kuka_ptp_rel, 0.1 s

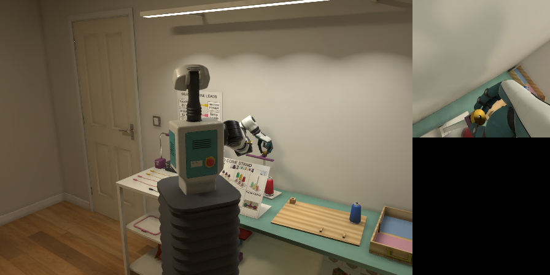R joints 52 34 46 -17 -102 87, 457 -641 269, 0 0 -100, -48 -88 0, 21, tips 16 28 124, 24 63 125, 6 64 126, -10 43 56, -22 42 51. Torso joints 451. Base. Camera -1302 430 912, 90 -34 -26, -36 -93 -2

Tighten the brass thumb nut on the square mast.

PTP_REL {A1 -1.04, A2 0.24, A3 1.55, A4 0.61, A5 0.46, A6 -1.52}
GRIP(20.3)
SET_thumb({thumb_x 0.0, thumb_y -4.0, thumb_z 1.0})
SET_index({index_x -0.1, index_y 2.2, index_z 1.0})
SET_middle({middle_x 0.8, middle_y 3.1, middle_z 1.1})
SET_ring({ring_x 0.1, ring_y -1.2, ring_z 0.3})
